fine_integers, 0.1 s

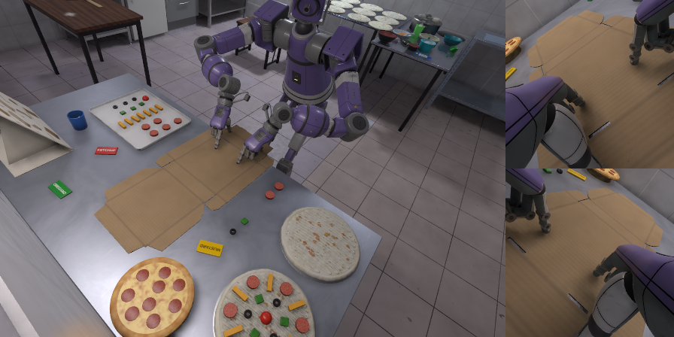R 538 -27 15, -7 9 -99, 97 24 -5, 72, tips 15 -12 123, 15 107 123, 6 44 74, -10 41 66. L 533 120 14, -7 -10 -99, -98 18 5, 74, tips 15 12 123, 15 -110 122, 6 -43 74, -10 -40 66. Base. Camera 1192 542 759, -59 -36 -72, -62 77 12
53821,-2720,1450,-18703,-23878,-417,7245,1505,-1230,12298,1548,10670,12330,626,4359,7418,-996,4054,6622,53314,12042,1362,19459,-23180,446,7389,1509,1232,12298,1498,-10965,12209,630,-4348,7422,-995,-4002,6637,0,0,0

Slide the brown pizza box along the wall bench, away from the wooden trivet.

53386,-2744,651,-18535,-23720,47,5727,1492,-1200,12307,1643,9223,12729,610,4378,7393,-994,3994,6669,52880,12170,573,19337,-22983,-29,5851,1505,1205,12307,1499,-9420,12706,629,-4347,7412,-995,-3970,6634,-7,19,0
